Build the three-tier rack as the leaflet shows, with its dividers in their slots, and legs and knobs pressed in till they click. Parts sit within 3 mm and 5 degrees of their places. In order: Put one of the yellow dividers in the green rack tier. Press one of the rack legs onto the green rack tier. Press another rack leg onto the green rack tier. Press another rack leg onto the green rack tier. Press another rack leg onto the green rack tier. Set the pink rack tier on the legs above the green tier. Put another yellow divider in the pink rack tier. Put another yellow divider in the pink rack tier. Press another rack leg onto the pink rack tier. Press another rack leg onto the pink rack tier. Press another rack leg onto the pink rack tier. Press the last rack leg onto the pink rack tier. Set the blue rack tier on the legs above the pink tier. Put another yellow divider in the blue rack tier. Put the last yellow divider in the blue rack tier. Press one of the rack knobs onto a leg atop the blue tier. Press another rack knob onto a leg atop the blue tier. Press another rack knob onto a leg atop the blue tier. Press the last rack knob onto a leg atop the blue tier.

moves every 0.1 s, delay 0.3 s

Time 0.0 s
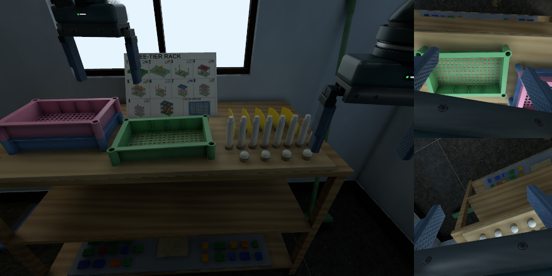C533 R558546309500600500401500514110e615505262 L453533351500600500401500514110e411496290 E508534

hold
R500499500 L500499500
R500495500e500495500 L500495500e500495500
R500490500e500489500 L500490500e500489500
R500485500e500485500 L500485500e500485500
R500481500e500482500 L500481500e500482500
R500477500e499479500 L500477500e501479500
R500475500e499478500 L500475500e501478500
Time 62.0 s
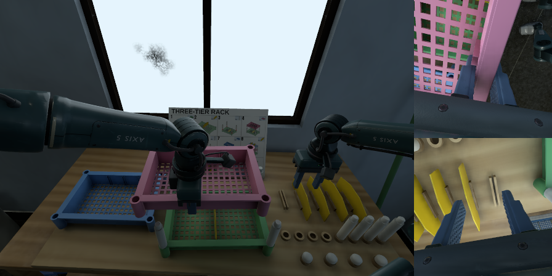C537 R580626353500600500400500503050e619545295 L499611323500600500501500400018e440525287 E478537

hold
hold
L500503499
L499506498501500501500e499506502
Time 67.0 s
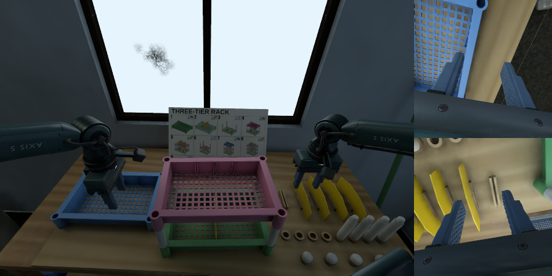C537 R580626353500600500400500503050e619544295 L436619336500600500498500400050e402537274 E478537

L467516508
L476511506
L488506503
L496502501
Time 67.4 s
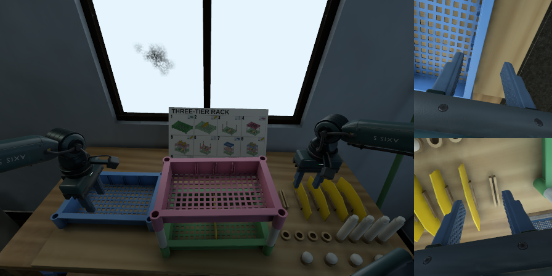C537 R580626353500600500400500503050e619544295 L417628340500600500497500400050e399545273 E478537

hold
hold
R506509503500500500474
R512519506
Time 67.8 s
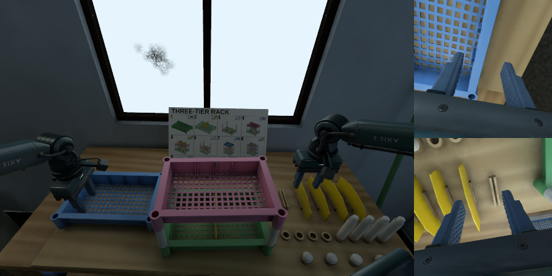C537 R580626353500600500400500503050e619544295 L413631342500600500497500400050e399547273 E478537

R518529508
R519535509500501500500
R515534506
R510530504
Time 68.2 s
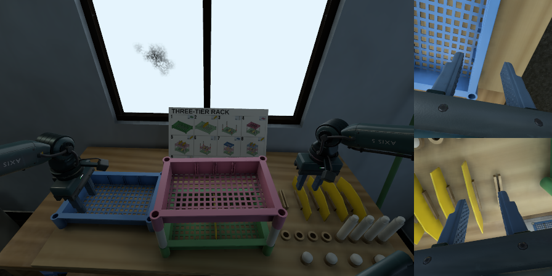C537 R585633355500600500400500503031e618545297 L413631342500600500497500400050e399547273 E478537

R506527502
R503525501
R501524501
R500521500
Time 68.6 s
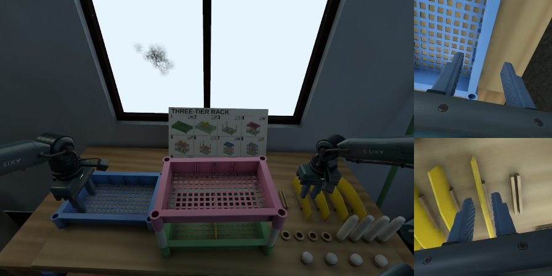C537 R590647357500600500400500504024e614548302 L413631342500600500497500400050e399547273 E478537

R500512500
hold
hold
R500499500500500500476
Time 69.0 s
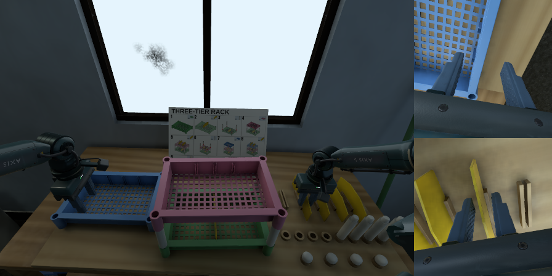C537 R591656358500600500400500504024e611551305 L413631342500600500497500400050e399547273 E478537

hold
hold
hold
hold
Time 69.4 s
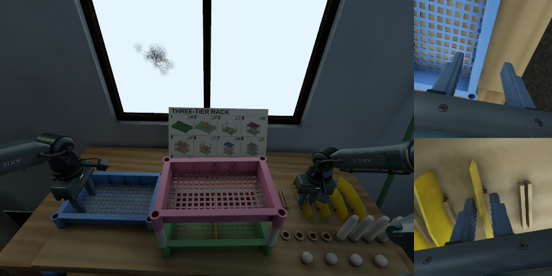C537 R591656358500600500400500504010e611551305 L413631342500600500497500400050e399547273 E478537

hold
R500499500
R500495500
R500489500
R500480500
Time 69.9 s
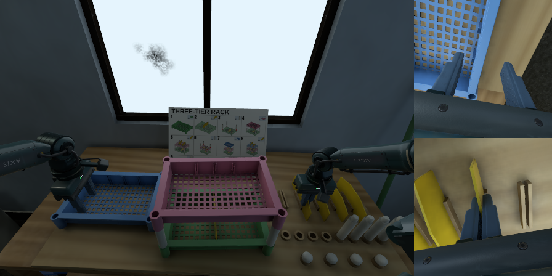C537 R591655358500600500400500504002e611551305 L413631342500600500497500400050e399547273 E478537

R499473500
R494467498
R486462497
R478460495
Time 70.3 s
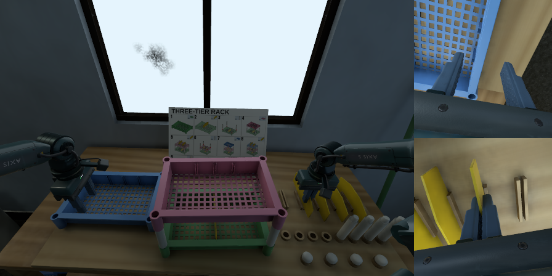C537 R590646357500600500400500504002e614549302 L413631342500600500497500400050e399547273 E478537

R471457493
R469456493499499500500e502491499
R468456493e500491502
R467456492500499500500e497492503
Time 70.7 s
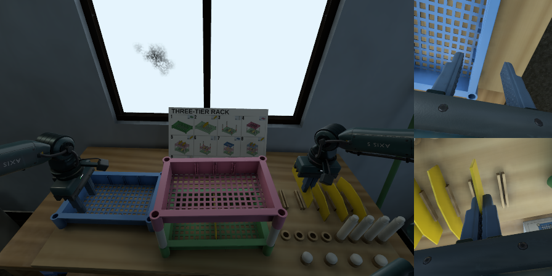C537 R581630355500600500400500504002e618545297 L413631342500600500497500400050e399547273 E478537

R467457492e495493506
R464460492e491491511
R461466490499499500500e487489516
R455473489
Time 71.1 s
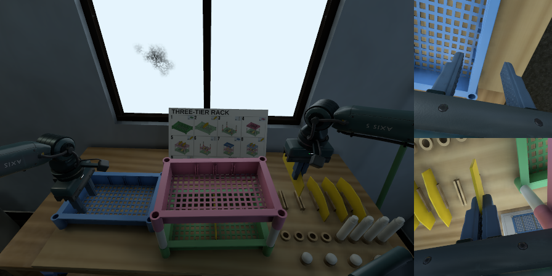C537 R565609352500600500400500503002e617542298 L413631342500600500497500400050e400547273 E478537

R452481489
R448487488500499500500
R447492487
R447494487
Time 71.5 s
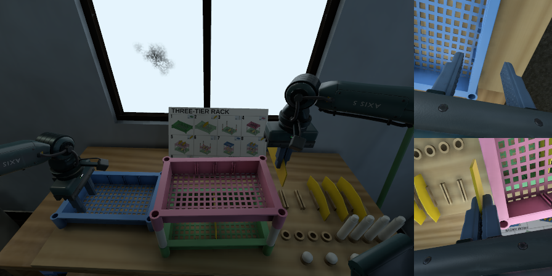C537 R548598348500600500400500502002e610536307 L413630342500600500497500400050e399546273 E478537

R447494488500499501500
R448493488e460488523
R448494488500499500500
R449494488500499500500
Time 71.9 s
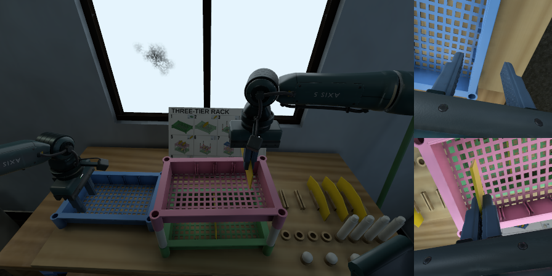C537 R524594342500600500400500501002e594533319 L413630342500600500497500400050e399546273 E478537

R453494489
R464495491500499501500
R475497494
R488498497
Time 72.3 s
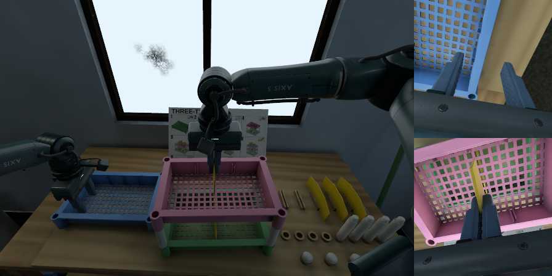C537 R502592338501600500400501500002e575529327 L413631342500600500497500400050e400547273 E478537

R497499499
hold
hold
hold
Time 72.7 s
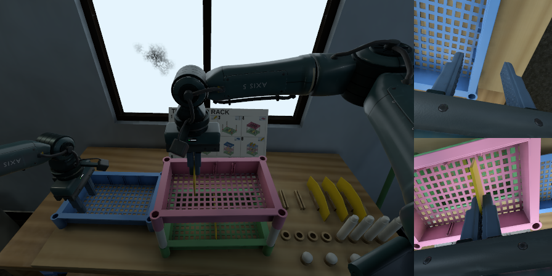C537 R495591336500600500400500499002e569529329 L413631342500600500497500400050e399547273 E478537

R500506501
R499512501
R498518501
R498521501e495507502
R499520500e498504501
